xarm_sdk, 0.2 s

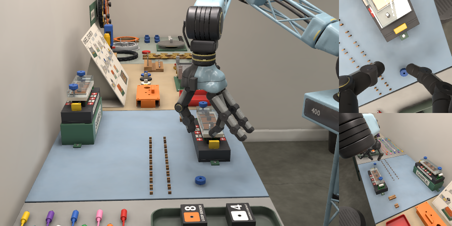R 550 -70 126, -1 0 -100, -61 79 1, 39, tips 0 -32 175, 30 121 160, 0 30 178, -30 122 159. Camera 1043 862 558, -37 -86 -35, -92 39 0
arm.set_servo_cartesian([550.2, -70.0, 125.6, 179.6, -0.4, -142.3])
arm.set_gripper_position(219)
arm.move_thumb(0.0, -32.3, 175.3)
arm.move_index(30.3, 120.8, 160.4)
arm.move_middle(0.0, 30.2, 177.9)
arm.move_ring(-30.3, 122.2, 159.3)

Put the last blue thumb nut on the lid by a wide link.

arm.set_servo_cartesian([574.7, -22.4, 93.5, 180.0, -0.3, -123.8])
arm.move_thumb(0.0, -32.5, 175.2)
arm.move_index(30.3, 124.3, 156.9)
arm.move_middle(0.0, 30.3, 177.9)
arm.move_ring(-30.3, 125.8, 155.8)
